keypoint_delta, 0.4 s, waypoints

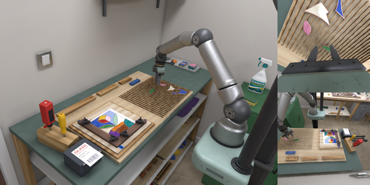R 189 674 1305, 0 100 0, 16 0 -99, 42. Base. Camera 762, 4 51 86, 100 -8 0

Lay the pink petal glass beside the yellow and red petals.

R555516564513499503486500501 B500500500
